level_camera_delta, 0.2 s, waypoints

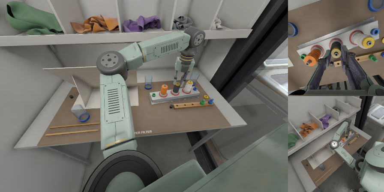R 211 376 467, 0 100 0, 99 0 -16, 26. Base. Head -24 47. Camera 1306, 0 73 68, 100 0 0

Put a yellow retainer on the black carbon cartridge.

R500501500499500500514 B500500500
